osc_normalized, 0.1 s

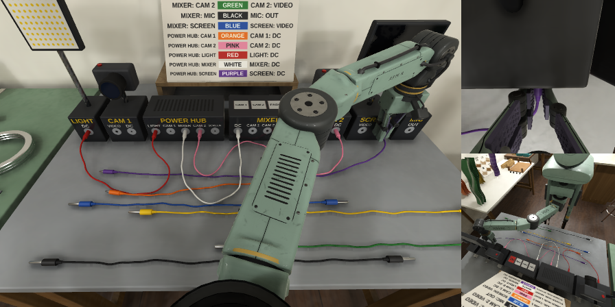R 752 -457 879, 4 -8 -100, 3 -100 9, 11. Base. Head 0 46. Camera 236 0 1322, 70 0 -72, 0 -100 0

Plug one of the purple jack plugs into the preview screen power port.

[0.007, 0.000, 0.002, 0.000, 0.000, 0.000, 1.00, 0.000, 0.000, 0.000, 0.000, 0.000]
